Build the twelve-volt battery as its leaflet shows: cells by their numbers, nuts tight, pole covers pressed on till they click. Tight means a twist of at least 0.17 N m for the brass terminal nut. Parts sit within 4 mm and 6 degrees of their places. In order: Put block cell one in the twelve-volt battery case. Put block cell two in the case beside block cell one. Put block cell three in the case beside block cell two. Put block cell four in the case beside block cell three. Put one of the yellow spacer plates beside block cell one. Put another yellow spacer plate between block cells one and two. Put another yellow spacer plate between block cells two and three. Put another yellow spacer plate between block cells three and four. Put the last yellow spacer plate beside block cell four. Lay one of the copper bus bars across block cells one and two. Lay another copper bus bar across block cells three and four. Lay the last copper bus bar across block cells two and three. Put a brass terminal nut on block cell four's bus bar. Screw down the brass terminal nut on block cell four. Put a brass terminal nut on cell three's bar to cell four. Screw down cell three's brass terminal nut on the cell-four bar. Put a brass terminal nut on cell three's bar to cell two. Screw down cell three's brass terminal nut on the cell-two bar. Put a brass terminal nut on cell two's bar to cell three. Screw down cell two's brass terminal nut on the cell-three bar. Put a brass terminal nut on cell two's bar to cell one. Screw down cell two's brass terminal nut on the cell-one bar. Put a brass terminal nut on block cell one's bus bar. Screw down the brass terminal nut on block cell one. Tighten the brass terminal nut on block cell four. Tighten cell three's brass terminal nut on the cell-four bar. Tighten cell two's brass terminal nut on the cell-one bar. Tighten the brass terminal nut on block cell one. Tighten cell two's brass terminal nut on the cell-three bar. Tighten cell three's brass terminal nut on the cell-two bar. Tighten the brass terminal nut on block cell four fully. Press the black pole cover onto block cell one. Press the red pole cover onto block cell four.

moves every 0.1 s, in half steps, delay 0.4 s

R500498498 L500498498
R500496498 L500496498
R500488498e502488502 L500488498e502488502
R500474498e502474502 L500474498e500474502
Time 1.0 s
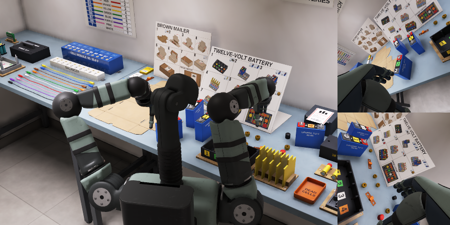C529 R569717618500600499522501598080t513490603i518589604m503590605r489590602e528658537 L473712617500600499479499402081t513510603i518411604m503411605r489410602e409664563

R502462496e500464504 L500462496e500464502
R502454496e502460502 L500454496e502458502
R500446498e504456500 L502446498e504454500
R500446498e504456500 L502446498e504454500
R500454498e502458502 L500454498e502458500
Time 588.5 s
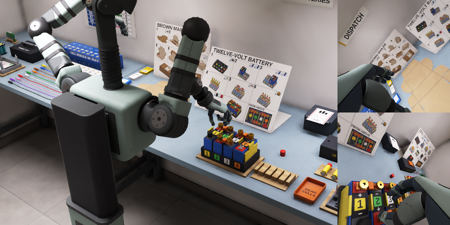C529 R537727629500600500600500505032t513517604i520561606m505561605r491533554e513622597 L434668720500600499438499422081t513510603i518411604m503411605r489410602e365640674

R632522494500490498500
R628534494500490500500
R614554496502492500500
R592572498502494498500
R558578499500496498500
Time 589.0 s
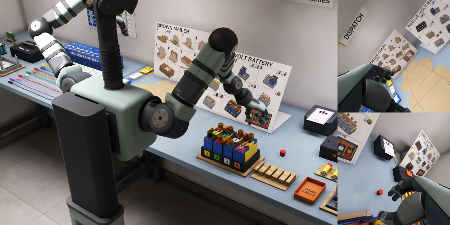C529 R576730629499600500599501514032t513516604i520561606m505561605r491534555e536629583 L434668720500600499438500422081t513510603i518411604m503411605r489410602e365640674

R524574500
R504562500
R496548500
R496526500
R498508500
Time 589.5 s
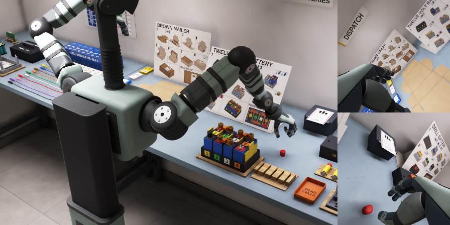C529 R597748628499600500598501519032t513516604i520561606m505561605r491534555e548646586 L435668720500600499438499422081t513510603i518411604m503411605r489410602e365640674

hold
hold
hold
hold
R498498498
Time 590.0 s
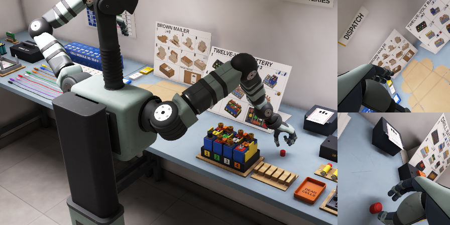C529 R597754629500600500598500519032t513516604i520561606m505561605r491534555e549650588 L434668720500600499438499422081t513510603i518411604m503411605r489410602e365640674

hold
R498498498
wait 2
R500520498
R500540498
R500544498
R500532500
R498516498
R498504498
hold
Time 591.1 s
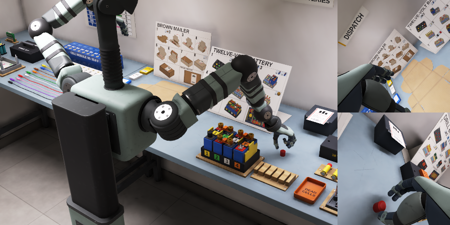C529 R597759629499600500598501519032t513516604i520561606m505561605r491534555e550653590 L434668720500600499438499422081t513510603i518411604m503411605r489410602e365640674

hold
Rt499502500i500497500m500499500
Rt499505500i500494500m500496500
hold
Rt500505500i500494500m500496500
